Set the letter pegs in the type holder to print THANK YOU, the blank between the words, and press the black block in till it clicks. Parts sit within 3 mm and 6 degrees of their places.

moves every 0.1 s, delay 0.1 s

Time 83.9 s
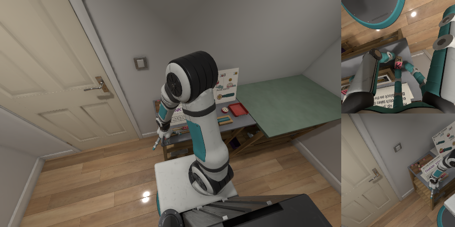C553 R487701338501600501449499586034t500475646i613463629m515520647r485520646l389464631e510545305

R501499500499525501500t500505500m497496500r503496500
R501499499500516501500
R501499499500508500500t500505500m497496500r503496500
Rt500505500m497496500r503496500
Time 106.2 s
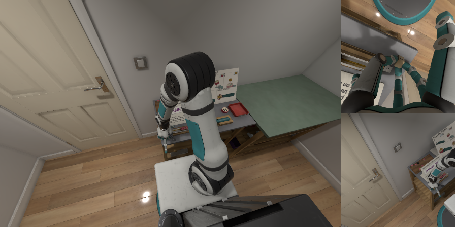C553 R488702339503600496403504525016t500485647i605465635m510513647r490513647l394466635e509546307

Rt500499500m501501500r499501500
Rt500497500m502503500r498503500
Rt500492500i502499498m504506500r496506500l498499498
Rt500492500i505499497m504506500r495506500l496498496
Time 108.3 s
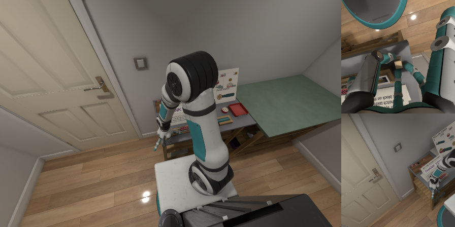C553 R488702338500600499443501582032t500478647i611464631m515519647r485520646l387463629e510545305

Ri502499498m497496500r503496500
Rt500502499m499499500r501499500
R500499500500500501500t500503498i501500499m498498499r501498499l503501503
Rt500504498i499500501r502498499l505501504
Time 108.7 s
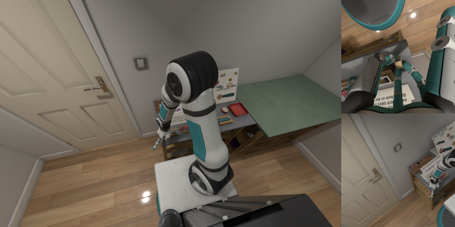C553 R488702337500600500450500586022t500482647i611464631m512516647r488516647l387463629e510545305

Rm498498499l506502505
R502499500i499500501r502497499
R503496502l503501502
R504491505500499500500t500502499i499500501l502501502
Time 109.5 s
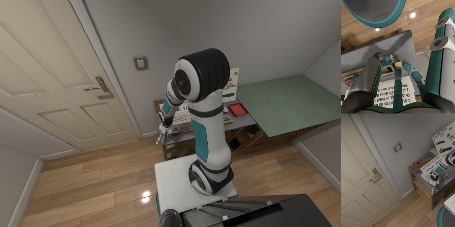C553 R492695344500600500447500585021t500483646i609464633m511515647r488516647l394466635e515542303

R536492531500497499500
R535495529500497499500
R529497524
R523497518501499500500
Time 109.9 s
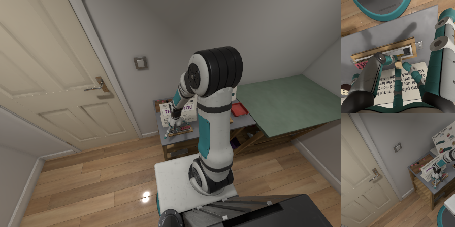C554 R506692357500600499443500582021t500483646i609464633m511515647r488516647l394466635e522542306

R515498512501499499500
R510499507500499499500
R505499503
hold
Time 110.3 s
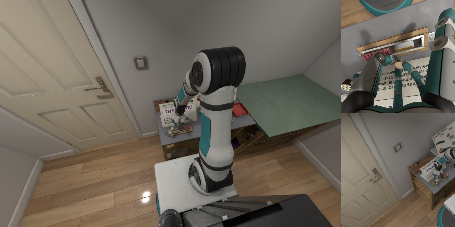C554 R512692362500600500442500582021t500483646i609464633m511515647r488516647l394466635e525543309

hold
hold
hold
R501500497
R502500495501500500500
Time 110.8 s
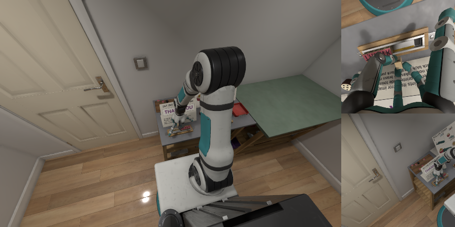C553 R512692362500600500442500582021t500483646i609464633m511515647r488516647l394466635e526543309

R503502491502499500500
R504504487502499501500
R504507487502499501500
R504508490
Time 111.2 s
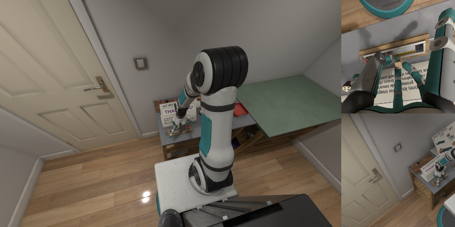C553 R513693358500600502441498581021t500483646i609464633m511515647r488516647l394466635e526542308

R503506493501499500500
R502504496
R501503499
R501503499
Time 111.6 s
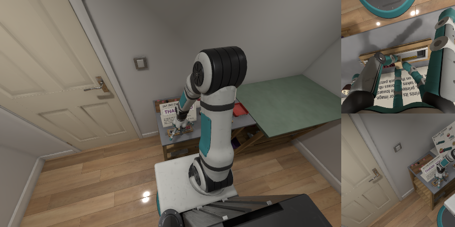C553 R514696356500600503441497580021t500483646i609464633m511515647r488516647l394466635e526543308

R501502498
hold
R501500498
R501501498
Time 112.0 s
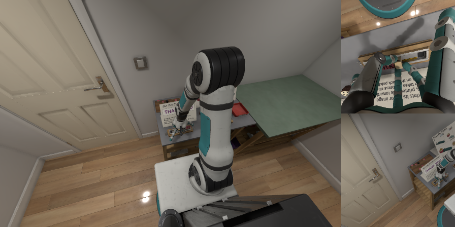C553 R514697355500600503441497580021t500483646i609464633m511515647r488516647l394466635e525543309

R501502498
R501503499
R502503500
R502502500
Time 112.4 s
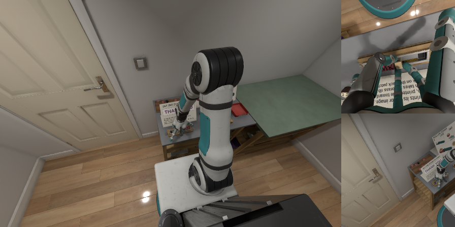C553 R514699355500600503441497580021t500484646i609464633m511515647r488516647l394466635e525544310

R503501500t500501500m498500499r503497498
R504501500r502498499
Rm499500500r500499500
R502501500t500499500m500499500r499500500
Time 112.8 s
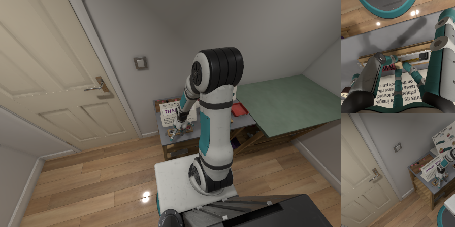C553 R515699355500600503441497580021t500484646i609464633m511516647r488517647l394466635e526544311

R502501500m501500500r499500500
Rt500498500m501501500r499501500
Rt500498500
Rt500495500m502503500r497503500
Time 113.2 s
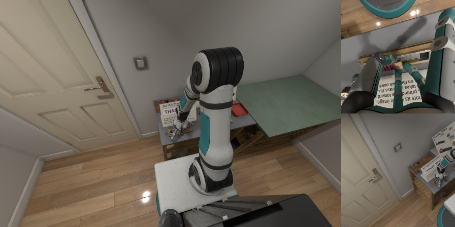C553 R515699355500600503441497580022t500484646i609464633m512516647r488517647l394466635e526544311

Rt500493501m502504500r495505501
Rt500493501m503504500r495505501
Rt500497500m502504500r495505501
Rt500501500m502504501r500501500
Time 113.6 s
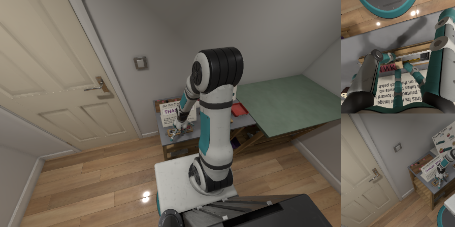C553 R515699355500600503441497580032t500477646i609464633m514518646r484521647l394466635e526544311

Rm502504501r501499500
Rt500501500m502504501r502498500
hold
Rm501504502
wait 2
R501496500500503500500
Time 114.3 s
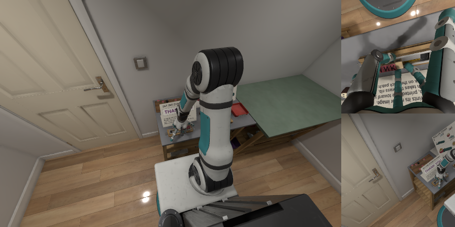C553 R515699355500600503441497580032t500478646i609464633m515519646r485521647l394466635e526544311

R501491500500506500500i504499496m500502501r502497499l493497494
R501483501501511500500m499499499r501498499
R501475504501516500500t500501500i502500498m498497499r502497499l496499497
R502467509500522500500t500500501i503499497r501499500l498499498
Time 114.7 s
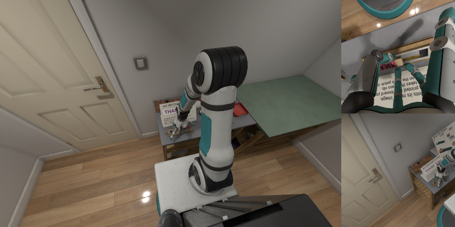C554 R515695356500600504448497585032t500478646i610464632m515522647r486519647l390464631e526542307

R502462516499528500500t500499500i503499497m500499500l499500499
R503457523500535500500t500502499i502499498m499498499r501499499l501500500
R503453529500539500500t500501500i503499497m500499500r501499500l499500499
R503452534501541500500t500501500
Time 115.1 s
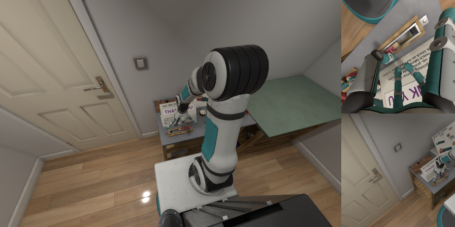C553 R516679362502600504487497599029t500478646i610464632m514519646r487518647l389464631e529538298

R502454537501542499500t500501500i501500499m499499500r501499500l498500498
R501459541501545499500r501498499l500500499
R501467544501548499500t500499500i504499496m499499500r500501500l496499496
R500479548501549498500i504499496r500501500l496499496
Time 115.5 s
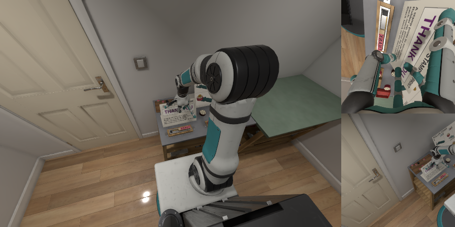C553 R516662376504600503541495591027t500479646i609465633m513518646r488517646l391465632e530537296

R499488550500550498500t500499501i504499496l496499497
R499496550500550498500l496498496
R500500549500550498500
R500505547500549498500
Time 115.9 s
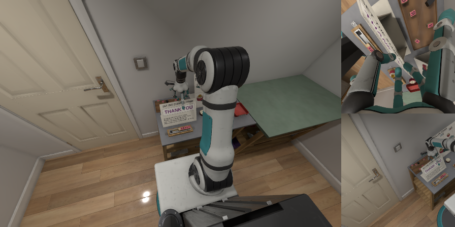C554 R515653397508600499591493540027t500478647i609465633m513518646r488517646l390465632e528545312

R500510543500547498500
R502520534500540499500
R504529524500533499500
R506540514501524499500
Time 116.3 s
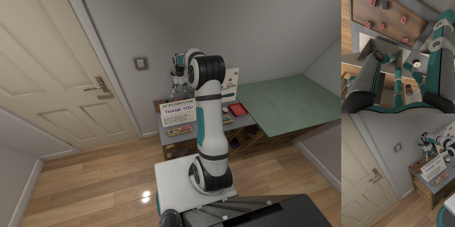C554 R515659418507599491593490465027t500479647i609465633m513518646r488517646l387463629e526559329

R508548506501516500500
R508550501501511500500
R508546499501508500500
R506538497501506500500
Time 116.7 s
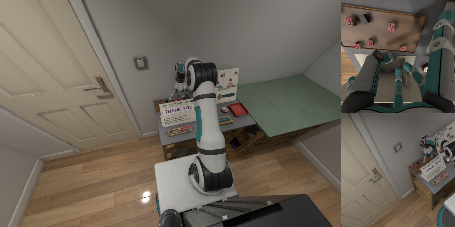C554 R518678422505599489579489440027t500479647i609465633m513518646r488517646l387463629e527569338

R506529496501504500500
R504519497500503500500
R503511498
R501504499
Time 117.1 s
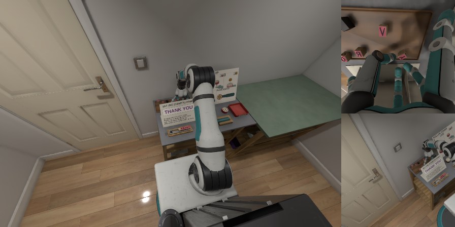C554 R520691421505599489575489435027t500479647i609465633m513518646r488517646l387463629e527575342

R501501498501500500500
hold
hold
hold
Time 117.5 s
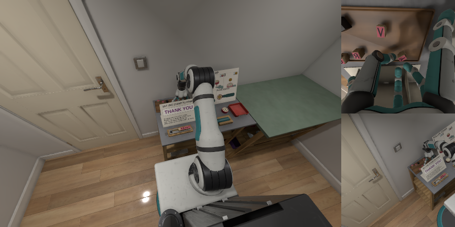C554 R520693421505599489574489434027t500479647i609465633m513518646r488517646l387463629e527575342

R503501500
R507503500
R510507500
R511510499500501500500
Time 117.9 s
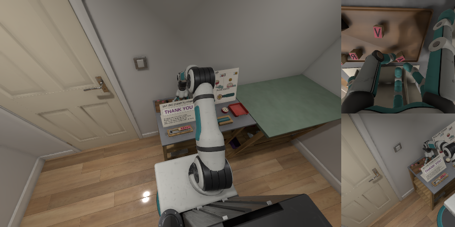C554 R522694421505599489574489434027t500479647i609465633m513518646r488517646l387463629e528576343

R507511499
R503510500t500503499i504498496m499499500r500499500
R501508500t500506499m498496500r502496500
R501505499
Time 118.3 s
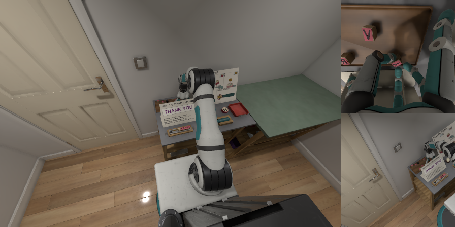C554 R524699421505599489574489433026t500479647i609465633m513517646r488517646l387463629e529578344

Rt500504500m497496500r502496500
Rt500501500m498498500r501498500
Rt500501499i502500498m499499499r501499499l502501502
Ri501500500l504502504
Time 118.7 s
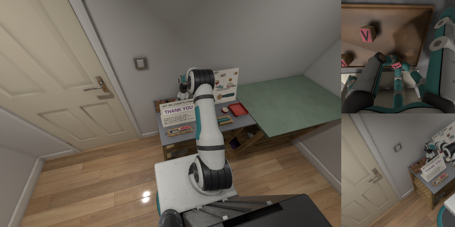C554 R524700421505599489574489433018t500484646i610464632m510514647r490514647l387463629e529579345

Rt500503499m499498499r501499499l505502504
R499495500500499500500i499500500l504502504
R497489500i498501502l503501503
R494479500500498500500i496501503l503501502
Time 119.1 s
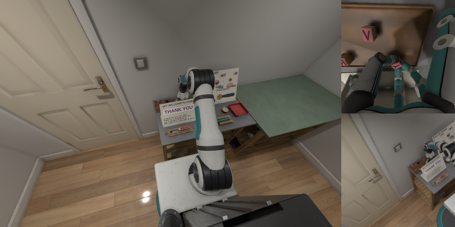C554 R524699421505599489574489434017t500485646i609465632m510514646r490514646l391465633e529579344

R491470500500497501500r501498500l501500500
R488459500500495501500i498500501l499499499
R485451499500494500500i499500500m500498499l500499500
R482446498500492500500
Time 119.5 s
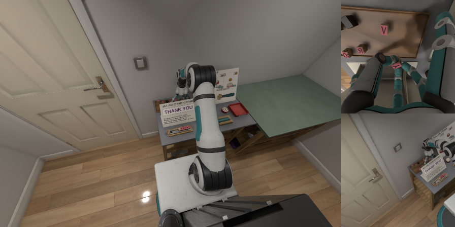C554 R520688421504599489577490437017t500485646i605466635m510514647r490514647l393465634e528573341

R482445497500490500500
R482447493499484500500
R482452487499477500500
R482462477500467500500
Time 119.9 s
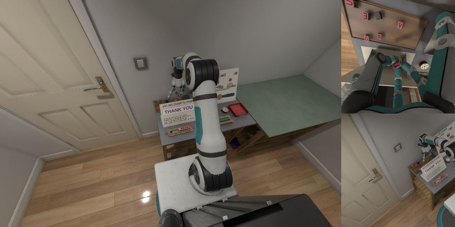C554 R512665420506599490587490451017t500485646i605466635m510514646r490513647l394465635e525563333

R483472467500459500500
R485481459499454500500
R487488456499451500500
R489495455499450500500
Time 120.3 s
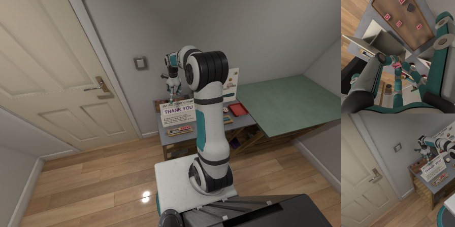C554 R504651405511599496598489516017t500485646i605466635m510514646r490513647l394465635e523550319

R489500455500450500500
R489507457500451500500
R490514458499451500500
R490522460499450500500
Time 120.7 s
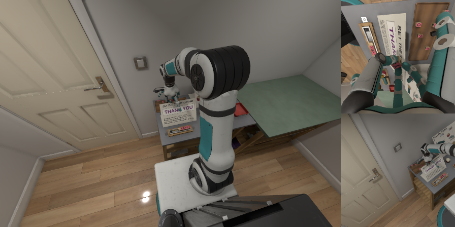C553 R499653387511599506561489578017t500485646i605466635m510514646r490513647l394465635e523540302

R491528461499450500500
R492532462499450500500
R492533463500450500500
R493535463500450501500
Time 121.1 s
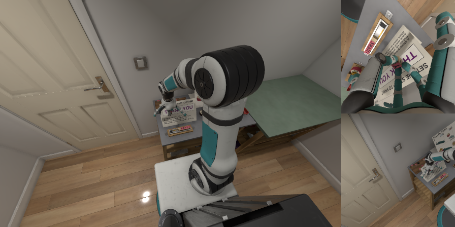C553 R495664372506599511500489599017t500485646i605466635m510514646r490513647l394465635e524537294

R494535463500451501500
R494534465500453500500
R494532468500455500500m500499500r500498499l500501500
R494531470499458500500
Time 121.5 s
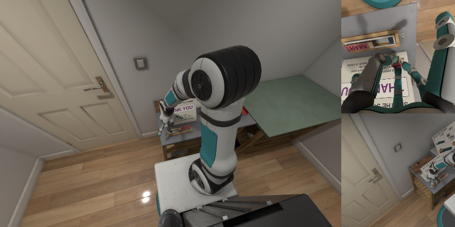C553 R491681355497599512428489568017t500485646i605466635m510514646r490513647l394465635e523537294

R495529471499460500500
R496527474500464501500
R497524477500467501500
R498520480500472500500
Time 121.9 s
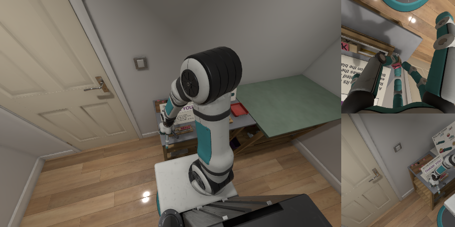C553 R489693345491599508404490524017t500485646i605466635m511513647r490513647l394466635e518540299

R498516484500477500500
R499511488500484500500
R500507492500490501500
R500504495500494501500
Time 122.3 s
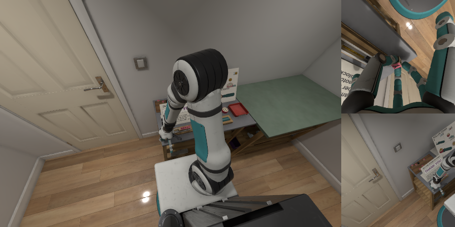C553 R488701337489599505401490489017t500485646i605466635m511513647r490513647l394466635e514543303

hold
Rt500501500m499500500r501499500
R501499500500500500500t500499500m500501500r501500500
Rr500501500
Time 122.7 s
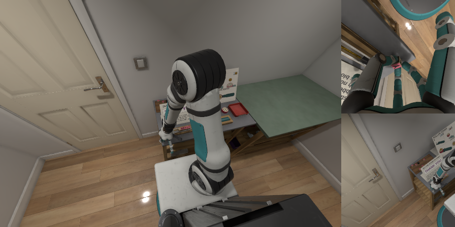C553 R487701336488599504402489485017t500485646i605466635m511514647r489513647l394466635e513543304

Rt500499500m501501500r499501500
R501499499t500499500
Rt500498500m502501500r498501500
Rt500494500i502499499m503504500r497504500l498499498
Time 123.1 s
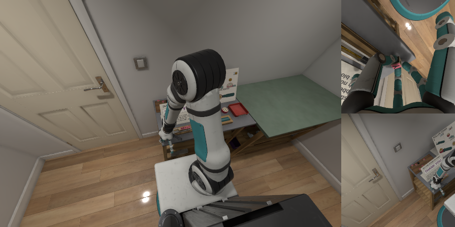C553 R488701337489599504402489485019t500484646i605466635m511515647r489514647l394466635e513543304

Rt500492500i505499497m504506500r496506500l496498496
Rt500493500i505499496m503505500l495498495
Ri505499496l495498496
hold
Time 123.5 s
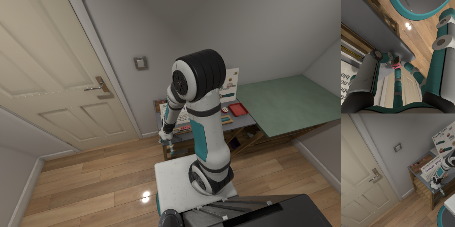C553 R488701336489599504402489485033t500476646i609465632m515519647r485519647l391464632e513543304

Rm500501500
hold
hold
R501497500500501500500l500500499
R501494500500503500500
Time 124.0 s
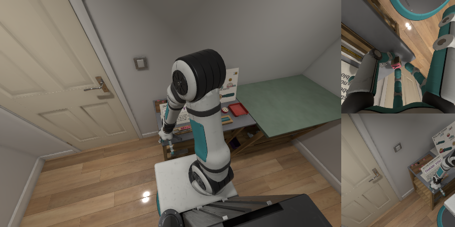C553 R488701336489599504402489485035t500475646i613464629m515520647r485520647l388463630e513543304

R501492499500509499500l499500499
R501492499499516499500
R500495500499523499500
R500498501499528498500
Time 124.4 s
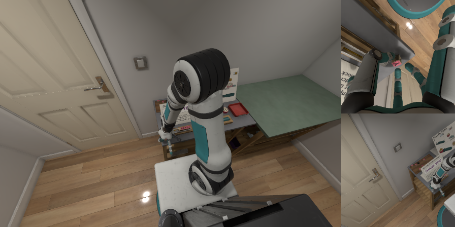C553 R488699336490599505401490495035t500475646i613464630m515521647r485520647l387463629e514542301

R500499501498531498500
R501499501497534498500
R501500500497536498500
R500500501498537499500
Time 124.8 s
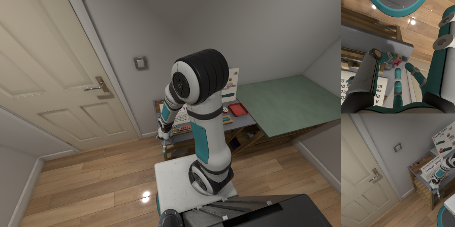C553 R488698337496600505410494543035t500475646i613464630m515521647r485520647l387463629e513542301

R500499501497540499500
R501499501497540500500
R501499501497534500500
R501501500498525500500
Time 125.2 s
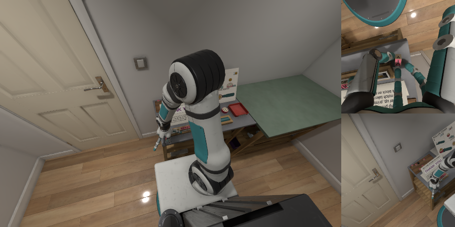C553 R487698338500600502448498585035t500475646i613464630m515521647r485520647l387463629e512543302

R501504500499515500500
R501506500499507500500t500502500m498498500r502498500
R501506500t500505500m497496500r504496500
R501504499r504496500
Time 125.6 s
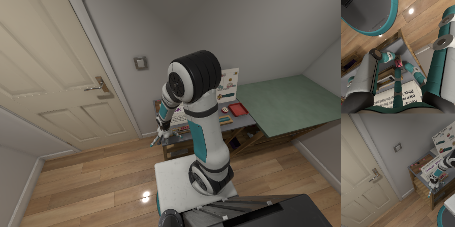C553 R488700338501600500471500596034t500475646i613464630m515520647r485520647l387463629e511544304

Rt500505500m497496500r504495499
Rr501498499
R501499500t500502499i499500501m499498499r502498499l502501502
Ri498501502m499498499r501498499l504501504
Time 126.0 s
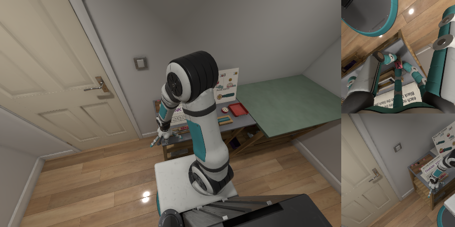C553 R488701338501600500472501596023t500481647i613464630m512516647r489516647l387463629e510545305

Rt500502499i497501502m499498499r502497499l505502504
Ri497501502
R501497501500499501500i497501502
R502494503500498501500i497501503r501498499l502501502
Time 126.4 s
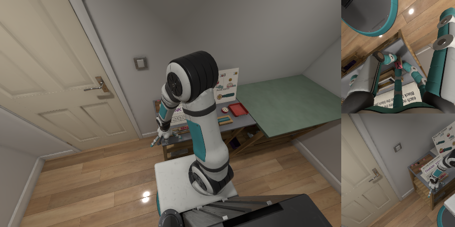C553 R488701338501600500471501596022t500481646i610465632m511515646r489515646l391465633e510545305

R505488508501496500500
R509483514501493500500i497501502
R517483521500490500500
R527486528500489500500
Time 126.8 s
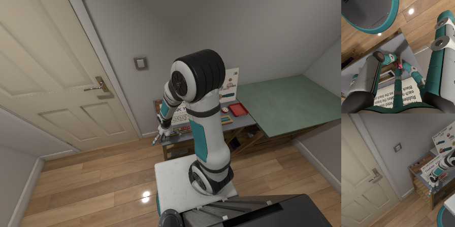C553 R489697342500600500465500594021t500481646i607466635m511515646r489515646l394466635e514543303

R531490530500489500500
R531493529500489500500
R527495524500490499500
R522496519500492499500
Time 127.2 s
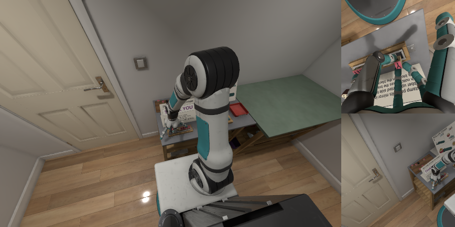C553 R501692354499600500450500587021t500481646i605466635m511515646r489515646l394466635e521542306

R515497514501495499500
R510499508501497500500
R505499503
hold
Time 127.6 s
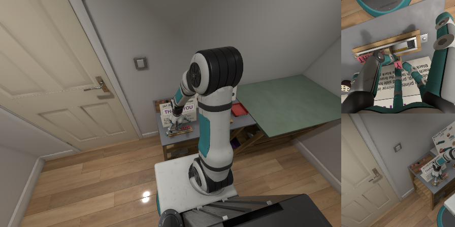C554 R508692361500600500443500582021t500481646i605466635m511515646r489515646l394466635e524543308

hold
hold
hold
R502500498500500499500
R502500495
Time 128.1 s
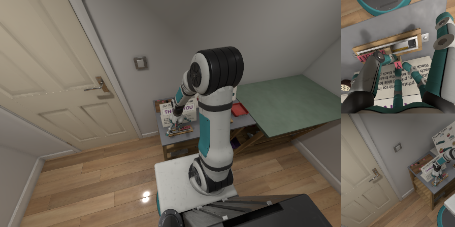C553 R508692361500600500442500582021t500481646i605466635m511515646r489515646l394466635e524543308

R502502491499500499500
R503504489
R504507489499500499500
R503508490499500499500
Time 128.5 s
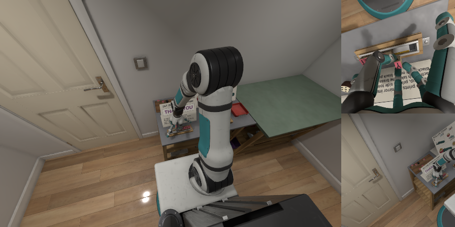C553 R508692359501600499442501582021t500481646i605466635m511515646r489515646l394466635e524543308

R502506493
R502503497
R501503499
R501503499
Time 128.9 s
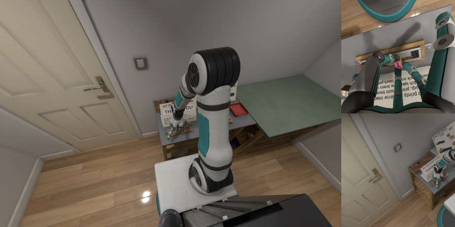C553 R509696355502600498442503582021t500481646i605466635m511515646r489515646l394466635e523544309

R501502498
R502501497
hold
R501501498
